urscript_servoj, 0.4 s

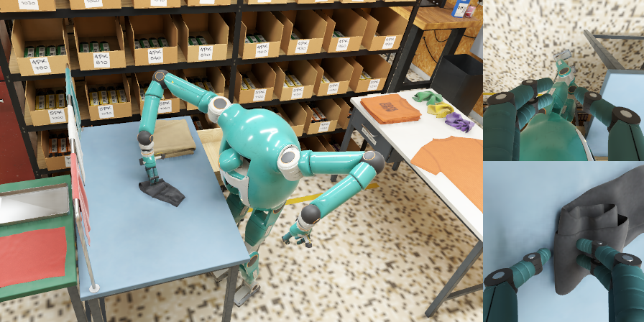R joints 88 92 -110 117 98 -40 -45, 357 -340 823, 4 24 -97, 19 95 25, 32, tips 0 -25 146, 12 24 147, -12 24 147. L joints 74 138 -88 138 -63 65 -17, 162 415 961, -11 -23 -97, 91 -41 0, 27, tips 0 23 146, 12 -21 147, -12 -21 147. Torso joints 474. Base. Camera 1125 980 2279, -55 -52 -65, -74 66 10
servoj([1.5299, 1.6114, -1.9222, 2.0465, 1.7136, -0.7039, -0.7882]) # right
rq_move(190) # right
set_thumb([0.000, -0.025, 0.146]) # right
set_index([0.012, 0.024, 0.147]) # right
set_middle([-0.012, 0.024, 0.147]) # right
servoj([1.2864, 2.4127, -1.5373, 2.4145, -1.0926, 1.1273, -0.3039]) # left
rq_move(200) # left
set_thumb([0.000, 0.023, 0.146]) # left
set_index([0.012, -0.021, 0.147]) # left
set_middle([-0.012, -0.021, 0.147]) # left
set_torso([0.474])
set_base([0.000, 0.000, 0.0000])

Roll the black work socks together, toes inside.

servoj([1.4760, 1.6351, -1.8954, 2.0156, 1.8650, -0.6404, -0.9568]) # right
rq_move(224) # right
set_thumb([0.000, -0.017, 0.146]) # right
set_index([0.012, 0.015, 0.147]) # right
set_middle([-0.012, 0.015, 0.147]) # right
set_index([0.012, -0.021, 0.146]) # left
